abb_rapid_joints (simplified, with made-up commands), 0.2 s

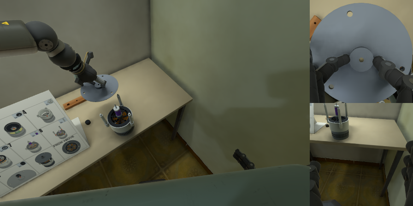R joints -65 -4 53 129 -72 33 86, 180 -277 227, 80 55 -23, 58 -81 10, 126, tips 0 -75 145, 23 74 147, 0 74 147, -23 74 147. L joints 111 43 -121 103 -55 0 -145, 611 215 278, 31 -13 -94, -40 -92 -1, 34, tips 0 27 145, 23 -85 143, 0 -25 147, -23 -81 144. Torso joints 896. Base. Camera 124 -8 775, 57 -6 -82, -11 -99 0
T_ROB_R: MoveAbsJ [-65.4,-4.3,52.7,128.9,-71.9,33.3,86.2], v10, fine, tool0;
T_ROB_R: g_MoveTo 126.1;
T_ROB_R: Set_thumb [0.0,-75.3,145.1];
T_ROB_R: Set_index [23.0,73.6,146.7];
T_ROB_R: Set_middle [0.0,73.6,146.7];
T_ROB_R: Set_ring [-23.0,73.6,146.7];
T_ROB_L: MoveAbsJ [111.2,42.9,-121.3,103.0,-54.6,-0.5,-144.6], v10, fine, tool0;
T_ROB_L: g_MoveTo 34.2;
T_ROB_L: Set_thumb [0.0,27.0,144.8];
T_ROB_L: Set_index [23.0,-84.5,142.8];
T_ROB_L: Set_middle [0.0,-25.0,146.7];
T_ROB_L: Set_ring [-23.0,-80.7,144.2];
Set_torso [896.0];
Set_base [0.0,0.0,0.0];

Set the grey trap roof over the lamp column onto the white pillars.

T_ROB_R: MoveAbsJ [-65.4,-4.3,52.7,128.9,-72.0,33.4,86.2], v10, fine, tool0;
T_ROB_L: MoveAbsJ [111.4,43.4,-120.8,106.5,-55.0,-2.5,-142.1], v80, fine, tool0;
T_ROB_L: g_MoveTo 19.6;
T_ROB_L: Set_thumb [0.0,15.6,141.9];
T_ROB_L: Set_index [23.0,-89.4,139.5];
T_ROB_L: Set_middle [0.0,-8.0,141.6];
T_ROB_L: Set_ring [-23.0,-80.3,144.4];
Set_base [-0.2,0.0,0.0];
